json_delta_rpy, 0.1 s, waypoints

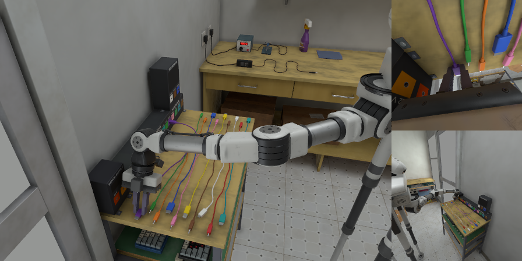R 878 313 15, 0 39 -92, -100 -1 0, 16. Base. Camera 525 847 721, 25 -79 -56, -96 -29 -2

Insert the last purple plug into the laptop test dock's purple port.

{"arm": {"position": {"x": 0.4, "y": -0.4, "z": 3.0}, "rotation": {"roll": -0.1, "pitch": 0.0, "yaw": 0.0}, "grip": 0.00}, "base": {"forward": 0.3, "left": -0.1, "turn_left": 0.0}}
